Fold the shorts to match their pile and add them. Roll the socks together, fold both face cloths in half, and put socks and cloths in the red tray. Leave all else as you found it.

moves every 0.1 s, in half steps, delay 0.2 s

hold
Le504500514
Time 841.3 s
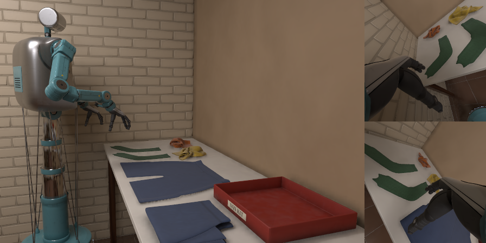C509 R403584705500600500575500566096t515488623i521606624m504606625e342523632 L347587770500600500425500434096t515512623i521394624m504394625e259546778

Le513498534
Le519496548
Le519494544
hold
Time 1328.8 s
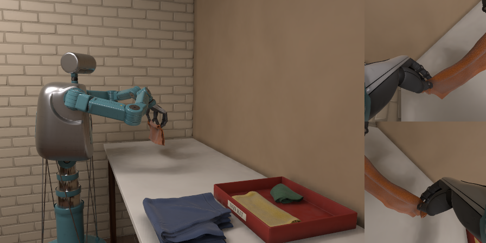C509 R465581717500600500594500534002t518537624i524554625m505553625e436555639 L446581770500600500406500466001t516462625i524445626m503447625e369543811

hold
hold
hold
hold
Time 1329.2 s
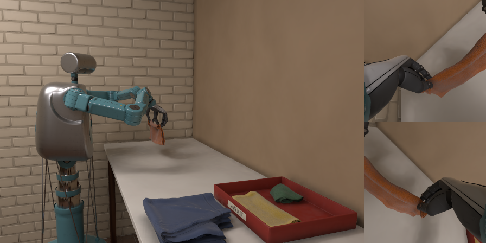C509 R465581717500600500594500534002t518537624i524554625m505553625e436555639 L446581770500600500406500466001t516462625i524445626m503447625e369543811

hold
hold
hold
hold
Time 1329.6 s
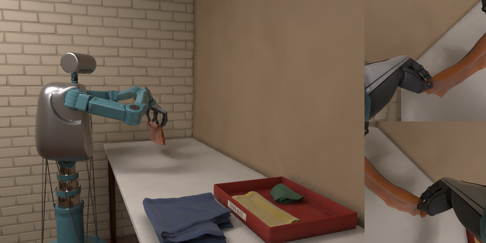C509 R465581717500600500594500534002t518537624i524554625m505553625e436555639 L446581770500600500406500466001t516462625i524445626m503447625e369543811

hold
hold
hold
hold
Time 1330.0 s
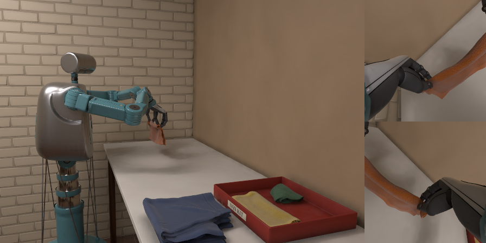C509 R465581717500600500594500534002t518537624i524554625m505553625e436555639 L446581770500600500406500466001t516462625i524445626m503447625e369543811

hold
hold
hold
hold
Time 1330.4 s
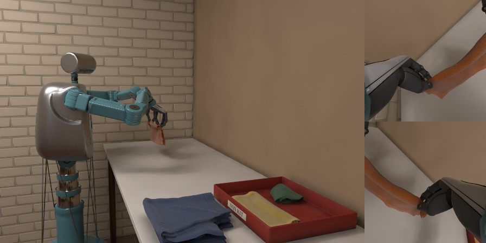C509 R465581717500600500594500534002t518537624i524554625m505553625e436555639 L446581770500600500406500466001t516462625i524445626m503447625e369543811

hold
hold
hold
hold
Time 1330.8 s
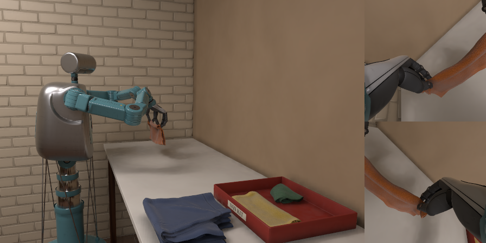C509 R465581717500600500594500534002t518537624i524554625m505553625e436555639 L446581770500600500406500466001t516462625i524445626m503447625e369543811

hold
hold
hold
hold
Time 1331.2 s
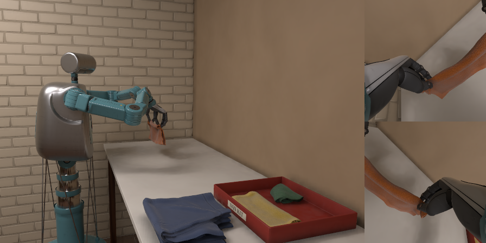C509 R465581717500600500594500534002t518537624i524554625m505553625e436555639 L446581770500600500406500466001t516462625i524445626m503447625e369543811

hold
hold
B500498500
B500494500
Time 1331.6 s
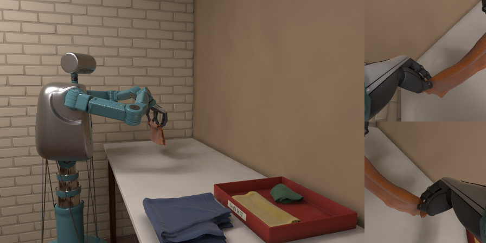C509 R465581717500600500594500534002t518537624i524554625m505553625e436555639 L446581770500600500406500466001t516462625i524445626m503447625e369543811

B500488500
B500482500
B500477500
B500473499
